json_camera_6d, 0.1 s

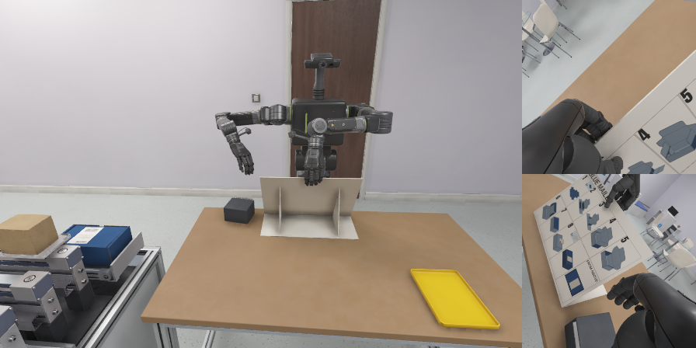R -74 -21 1408, 7 95 31, 56 21 -80, 78, tips 14 0 125, 20 93 125, 4 93 125, -12 94 122, -27 91 108. L 202 28 1200, 6 85 52, 24 -52 82, 18, tips 15 -29 124, 22 -64 126, 4 -62 125, -12 -61 122, -27 -62 109. Base. Camera 727, -3 -93 -37
{"right": {"position": [-0.074, -0.021, 1.408], "rotation": [0.824, -0.230, 0.518, 0.562, 0.214, -0.799], "gripper": 0.078, "thumb": [0.014, 0.000, 0.125], "index": [0.020, 0.093, 0.125], "middle": [0.004, 0.093, 0.125], "ring": [-0.012, 0.094, 0.122], "little": [-0.027, 0.091, 0.108]}, "left": {"position": [0.202, 0.028, 1.200], "rotation": [-0.970, -0.075, 0.232, 0.236, -0.522, 0.820], "gripper": 0.018, "thumb": [0.015, -0.029, 0.124], "index": [0.022, -0.064, 0.126], "middle": [0.004, -0.062, 0.125], "ring": [-0.012, -0.061, 0.122], "little": [-0.027, -0.062, 0.109]}, "base": [0.000, 0.000, 0.000]}

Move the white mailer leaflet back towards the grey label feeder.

{"right": {"position": [-0.074, -0.021, 1.408], "rotation": [0.824, -0.228, 0.518, 0.562, 0.214, -0.799], "gripper": 0.079, "thumb": [0.015, 0.000, 0.125], "index": [0.021, 0.093, 0.125], "middle": [0.004, 0.093, 0.125], "ring": [-0.012, 0.093, 0.122], "little": [-0.027, 0.094, 0.107]}, "left": {"position": [0.203, 0.028, 1.199], "rotation": [-0.970, -0.074, 0.231, 0.235, -0.521, 0.820], "gripper": 0.047, "thumb": [0.015, -0.012, 0.124], "index": [0.021, -0.079, 0.125], "middle": [0.004, -0.076, 0.125], "ring": [-0.012, -0.074, 0.121], "little": [-0.028, -0.079, 0.109]}, "base": [0.000, 0.000, 0.000]}
